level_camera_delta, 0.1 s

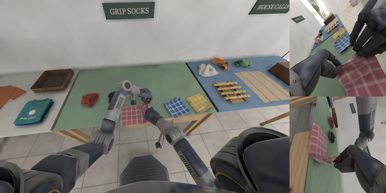R 36 587 309, 4 71 70, -89 -29 34, 0, tips 13 41 125, 22 51 126, 1 50 127, -13 47 122, -28 49 109. L 23 595 412, 15 99 4, -95 15 -25, 0, tips 15 -37 124, 21 -51 126, 9 -51 127, -12 -47 122, -28 -49 110. Base. Camera 1491, 0 79 61, 100 0 0

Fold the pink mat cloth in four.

R477485497501491488500t506534482i497480491m504488494r500501500l500501500 L481489497501500498500t504467485i498520491m496513493l500500500 B500500500
